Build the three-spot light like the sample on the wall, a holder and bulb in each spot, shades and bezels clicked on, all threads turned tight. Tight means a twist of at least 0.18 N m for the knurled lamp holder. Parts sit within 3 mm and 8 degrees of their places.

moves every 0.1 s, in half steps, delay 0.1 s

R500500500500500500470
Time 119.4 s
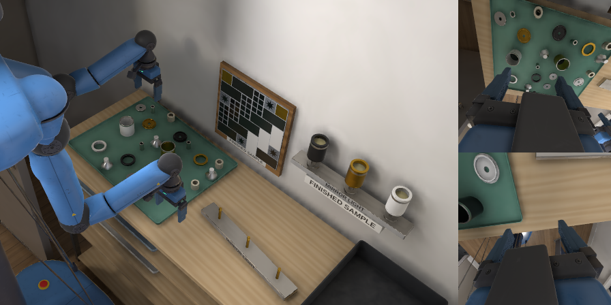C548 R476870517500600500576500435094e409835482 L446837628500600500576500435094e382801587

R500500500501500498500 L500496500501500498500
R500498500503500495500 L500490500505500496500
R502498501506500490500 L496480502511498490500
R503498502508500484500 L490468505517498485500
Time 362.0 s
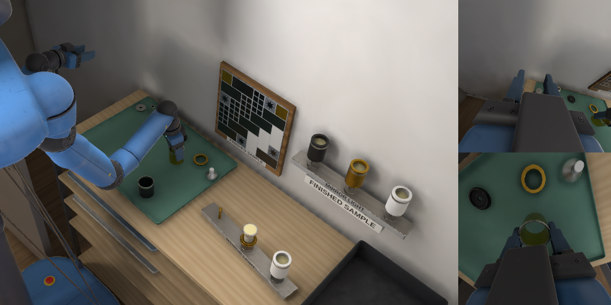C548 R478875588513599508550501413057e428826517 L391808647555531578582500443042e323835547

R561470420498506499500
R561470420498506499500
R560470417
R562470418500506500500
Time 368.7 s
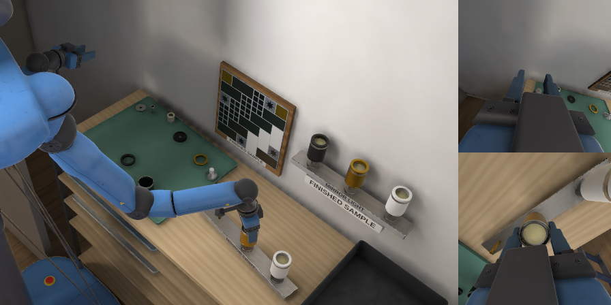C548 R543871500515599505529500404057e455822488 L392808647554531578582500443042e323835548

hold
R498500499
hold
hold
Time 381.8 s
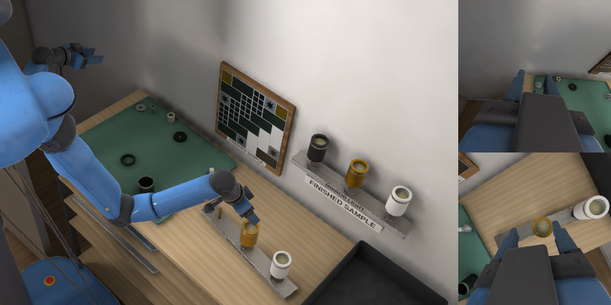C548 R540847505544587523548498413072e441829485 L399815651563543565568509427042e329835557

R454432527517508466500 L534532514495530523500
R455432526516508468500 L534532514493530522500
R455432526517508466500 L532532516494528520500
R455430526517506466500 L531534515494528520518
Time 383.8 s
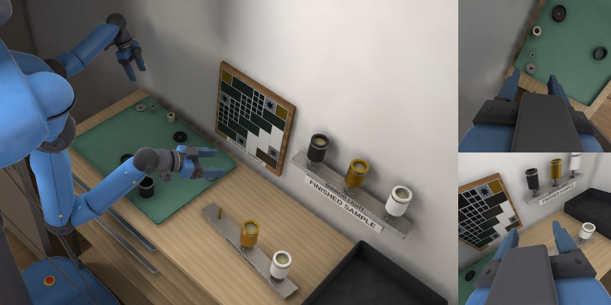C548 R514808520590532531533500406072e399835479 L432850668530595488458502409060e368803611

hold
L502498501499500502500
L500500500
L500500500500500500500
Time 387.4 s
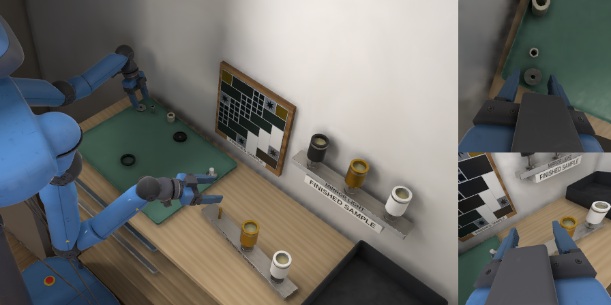C548 R514840519589532531533500406072e399867479 L433889669526596486454500411060e370831613

L500524500
L500510500
hold
hold
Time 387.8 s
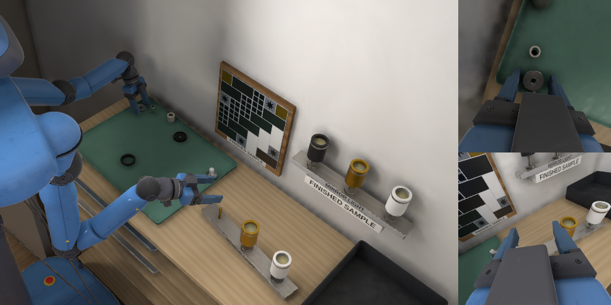C548 R514840520590532531533500406072e399867479 L433895669526595486453500411060e371830613

L500500500500500500470
hold
hold
hold
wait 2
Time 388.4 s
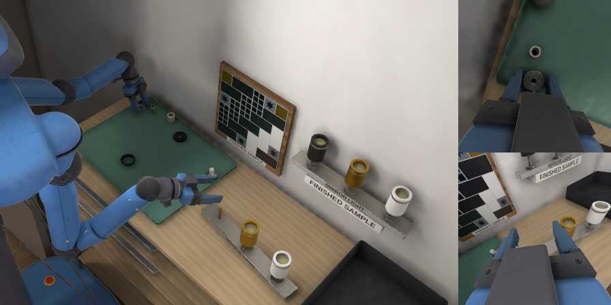C548 R514840520590532531533500406072e399867479 L433895669526596486454500411043e371830613

hold
hold
L498488499
L496476495
L489472488
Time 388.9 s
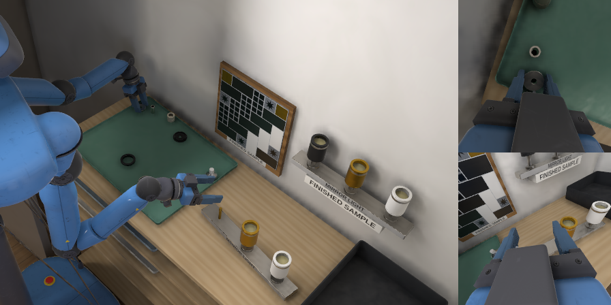C548 R514840520590532531533500406072e399867479 L433894669526596486453500411042e371830613

L479474477
L465482461
L458492451500500500500
L465498458
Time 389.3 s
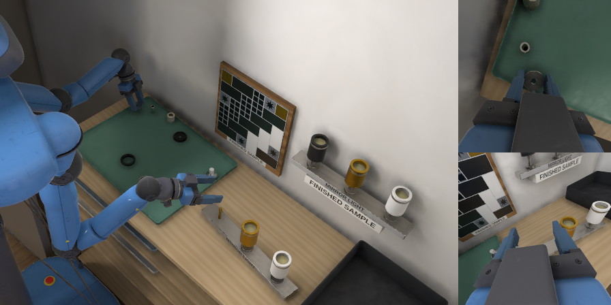C548 R514840520590532531533500406072e399867479 L429889664526596486454500411042e366839608

L477500473
L489502488
hold
hold
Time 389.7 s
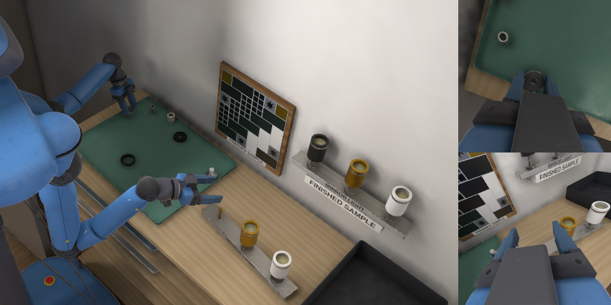C548 R514840519590532531533500406072e399867479 L423888658526596487454500411042e362846602

hold
hold
B500494500
B500484500
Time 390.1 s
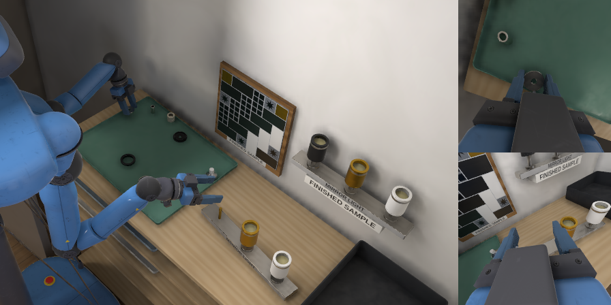C548 R514840520590532531533500406072e399867479 L423889658526596486454500411042e362846602

R502502497 B500473500
B500464500
L507496493 B500455499
B499449499
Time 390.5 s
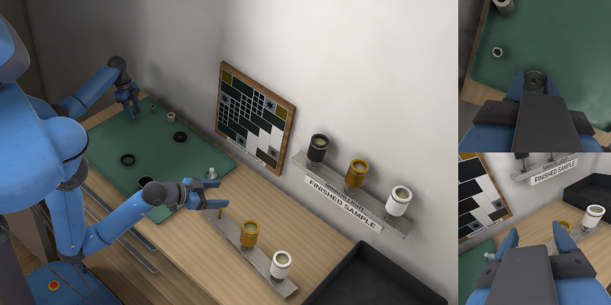C548 R521840513590532531533500406072e407867472 L430889651527595486454500411042e369846595

B499445500
B499444500
B500445500
B500448500
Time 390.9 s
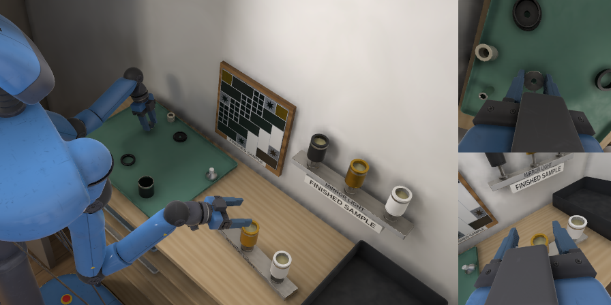C548 R539840496590532531533500406072e424867456 L449888634526596486453500411042e387846579

B500453500
B499460499
B500468500
B500478500
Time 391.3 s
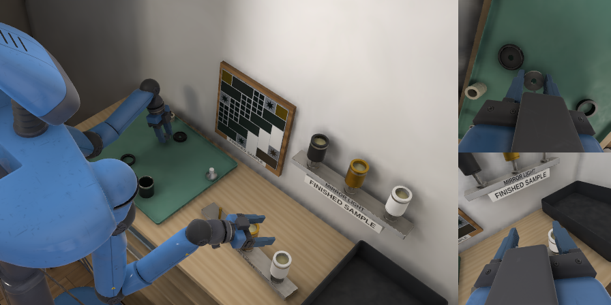C548 R556840481589532531533500406072e440867442 L465889620526596487453500412042e403846564

B500489500
hold
hold
hold
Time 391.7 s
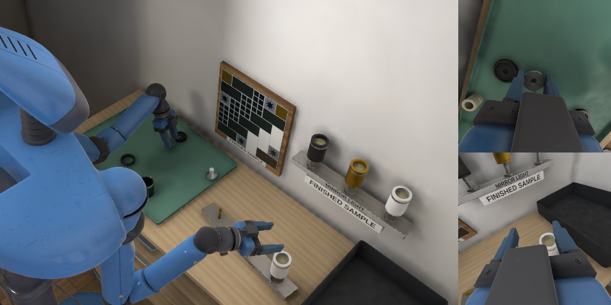C548 R560840477589532531533500406072e445867437 L469888616526596487453500412042e407846560

hold
hold
hold
hold
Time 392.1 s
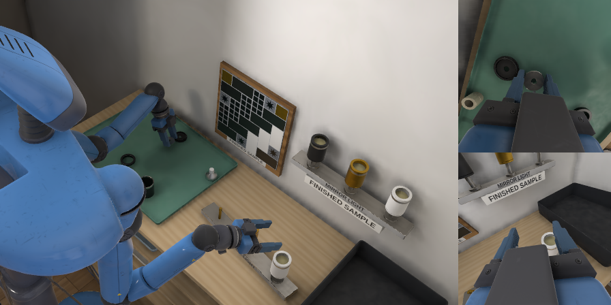C548 R559840478590532531533500406072e444867438 L469889616526596486453500412042e407846560

hold
hold
L501498498
L506496490
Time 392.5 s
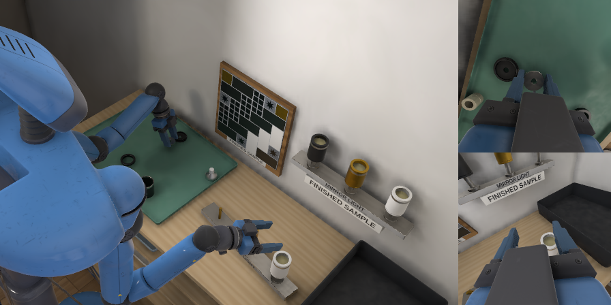C548 R559840478590532531533500406072e444867438 L469889616526596486453500412042e407846560

L513492475500498500500
L526486455500496500500
L537480438500494500500
L545476422500494500500
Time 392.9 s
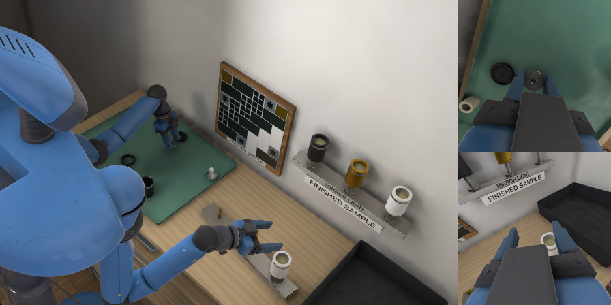C548 R559840478590532531533500406072e444867438 L472887611526596487455500411042e408847557

L551474414500494500500
L552472412498492499500
L553472413498492499500
L552472412497494501500
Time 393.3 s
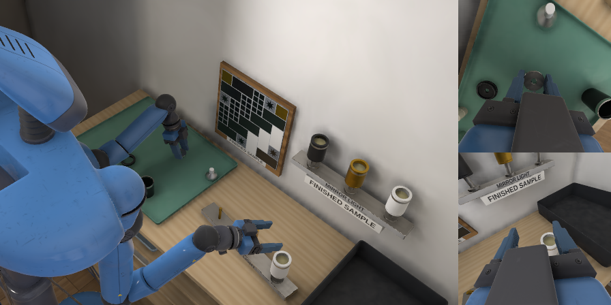C548 R559840477590532531533500406072e444867438 L483881593527596489460501408042e411851548

L552472412500494500500
L553472413500492500500
L553474413498492499500
L553472413498492499500
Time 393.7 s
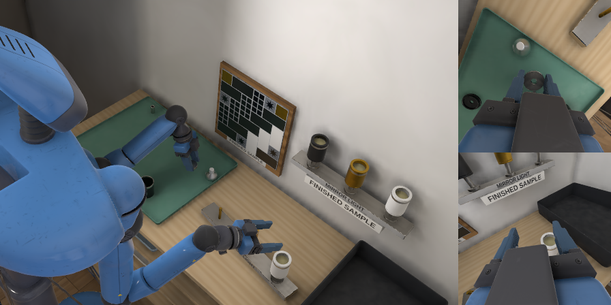C548 R559840478590532531533500406072e444867438 L494875573528596490465500406042e416851540

L552472412500494500500
L552472412500494500500
L551472414498492499500
L552472415498492499500
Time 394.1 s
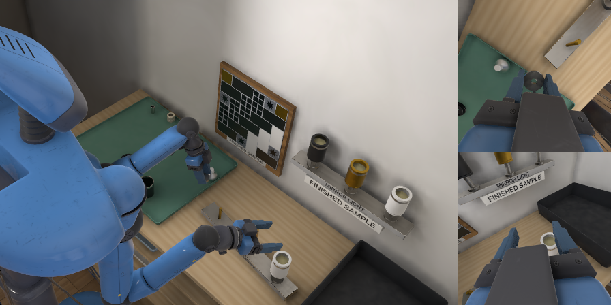C548 R559840477590532531533500406072e444867438 L506869554528596492470500405042e423849532

L552474415500494500500
L548480422500494500500
L539488432500494500500
L525500454500496500500
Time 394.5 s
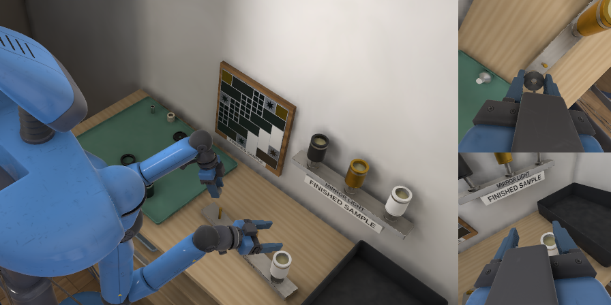C548 R559840477590532531533500406072e444867438 L517864535529596493476500403042e430845525

L512508477498498499500
L504508493
hold
L500500500
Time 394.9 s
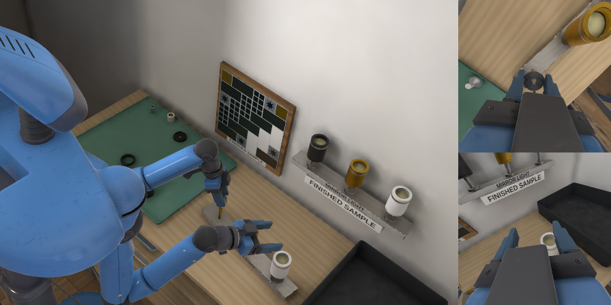C548 R559840477590532531533500406072e444867438 L520865529529596493478499402042e432844522

hold
hold
hold
L500506500
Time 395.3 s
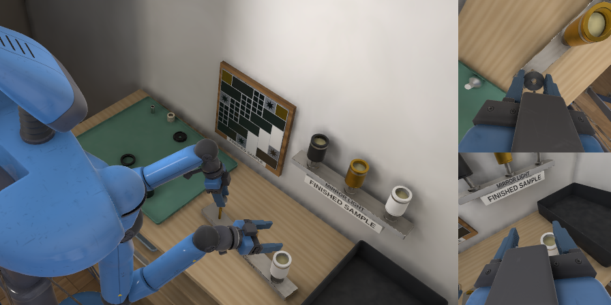C548 R559840477590532531533500406072e444867438 L520865528529595493478499403042e432844522

L500516500
L500528500
L501534498
L501530498
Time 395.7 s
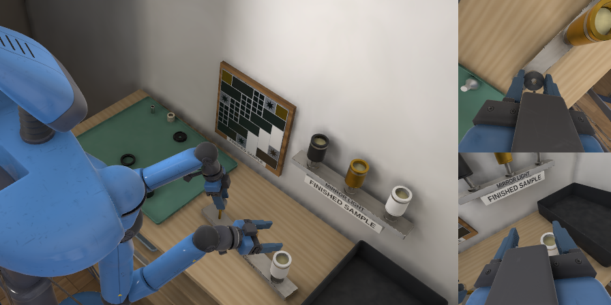C548 R559840477590532531533500406072e444867438 L521870529529596493478499402042e431845522

L500522500
L500516500
L500514500
L500514500
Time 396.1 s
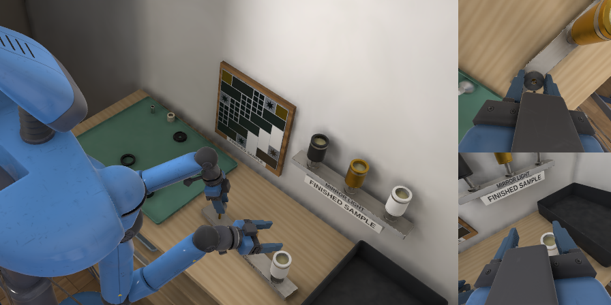C548 R559840477590532531533500406072e444867438 L521875528529596493478499402042e430846521

L500512500
L500506500
hold
hold
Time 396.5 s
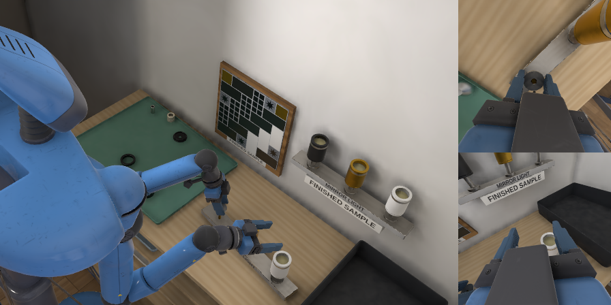C548 R559840477590532531533500406072e444867438 L521877528529595493478499403042e429847521

L498514499
L498532499
L500548500
L500554500
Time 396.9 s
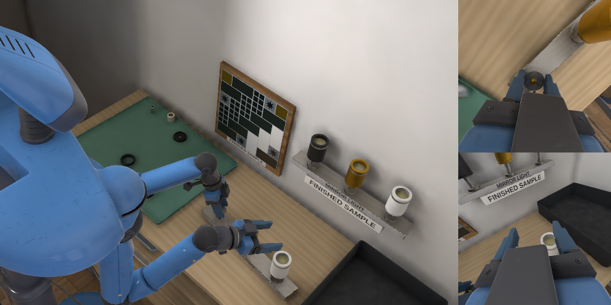C548 R559840477590532531533500406072e444867438 L521882528529596493478499403042e428848521

L499546502
L500530500501500498516
L498514499
L498504499
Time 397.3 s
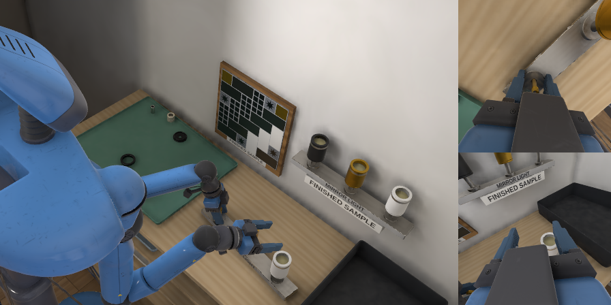C548 R559840478590532531533500406072e444867438 L521890528529595493478500403042e426849521

hold
hold
hold
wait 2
L500488500
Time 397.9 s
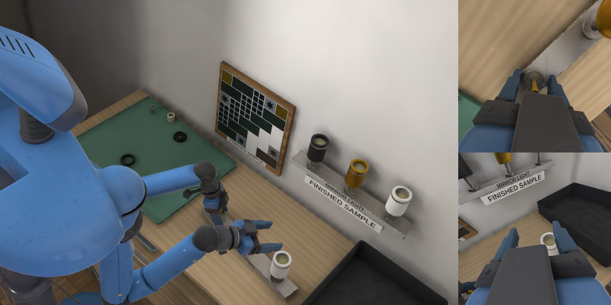C548 R559840477590532531533500406072e444867438 L521891528529595493478500403058e426849521

L500470500
L500446500
L498430503500498500500
L493430515500494500500
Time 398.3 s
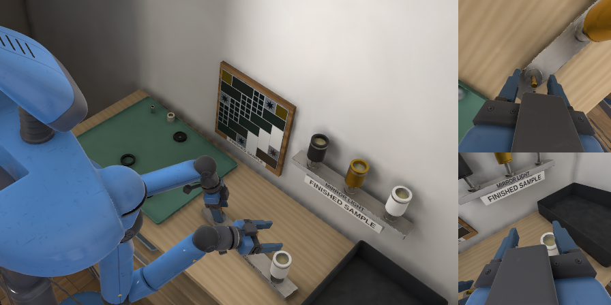C548 R559840478590532531533500406072e444867438 L521882528529595493478500402058e427849521

L485442531500488500500
L471462553501484498500
L460480574501484498480
L452494586501482498500
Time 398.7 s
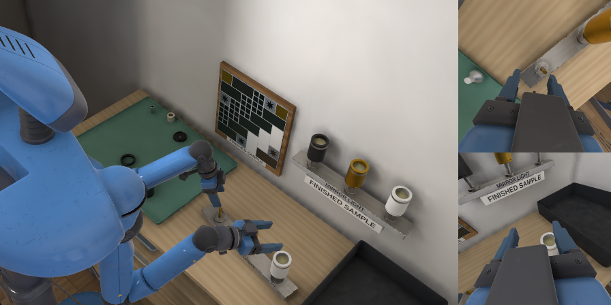C548 R559840477590532531533500406072e444867438 L516871537531595497487501401058e427848523

L449502594499480497500
L447506594499480497500
L447506594502480497500
L448506592504480498500
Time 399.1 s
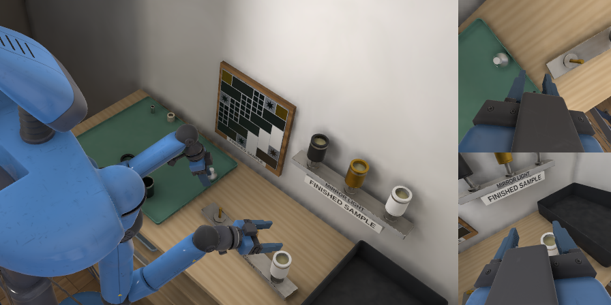C548 R559840478590532531533500406072e444867438 L505872558533594501502500400038e420852530

L449506594501480498500
L449504594501480498500
L447506594502480497500
L447506594502480497500
